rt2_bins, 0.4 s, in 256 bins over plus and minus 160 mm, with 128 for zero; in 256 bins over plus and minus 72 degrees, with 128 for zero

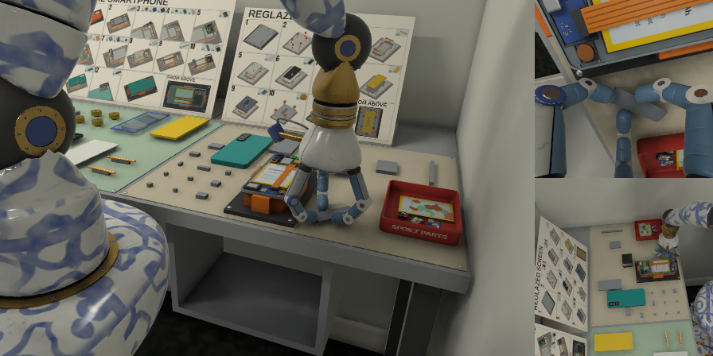R 365 -212 5, 0 0 -100, 85 -53 0, 26, tips 0 -20 133, 19 11 133, -19 11 133. Base. Camera -152 -419 324, 78 46 -42, 52 -85 3

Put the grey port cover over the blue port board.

0 128 128 128 128 128 128 221 128 129 127 126 126 127 131 127 127 128 128 128
